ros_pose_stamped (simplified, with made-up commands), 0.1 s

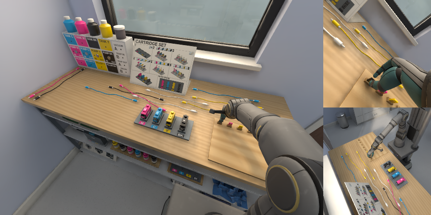R 508 48 46, 0 0 -100, 100 -8 0, 4, tips 13 27 104, 13 51 105, 5 37 62. Base. Camera 15 188 553, 65 25 -72, 36 -93 0
pose: {position: {x: 0.5078, y: 0.0483, z: 0.0460}, orientation: {x: 0.736, y: 0.677, z: 0.000, w: 0.001}}
gripper: {position: 0.0042}
thumb: {thumb_x: 0.0128, thumb_y: 0.0273, thumb_z: 0.1044}
index: {index_x: 0.0134, index_y: 0.0512, index_z: 0.1049}
middle: {middle_x: 0.0053, middle_y: 0.0371, middle_z: 0.0618}
base: {forward: 0.0000, left: 0.0000, turn_left: 0.000}

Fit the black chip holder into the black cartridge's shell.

pose: {position: {x: 0.5079, y: 0.0477, z: 0.0423}, orientation: {x: 0.736, y: 0.677, z: 0.000, w: 0.002}}
gripper: {position: 0.0047}
thumb: {thumb_x: 0.0132, thumb_y: 0.0274, thumb_z: 0.1041}
index: {index_x: 0.0129, index_y: 0.0517, index_z: 0.1054}
middle: {middle_x: 0.0053, middle_y: 0.0371, middle_z: 0.0614}
